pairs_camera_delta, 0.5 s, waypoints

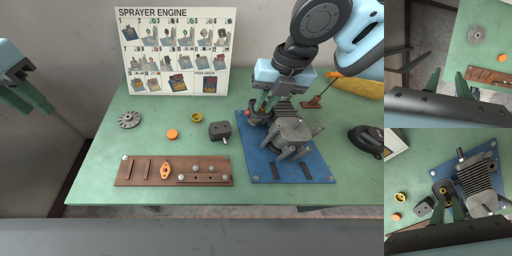R 196 -59 393, 0 58 82, 98 16 -11, 18. L -319 -41 289, 0 58 82, 100 0 0, 36. Base. Head 0 54. Camera 399, 0 -58 -81

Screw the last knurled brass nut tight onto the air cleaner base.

R: position x=+0 y=+0 z=+0 rotation rx=-0.1 ry=-36.1 rz=-51.2 | L: position x=+0 y=+0 z=+0 | base forward=+0 left=+0 turn_left=+0.0
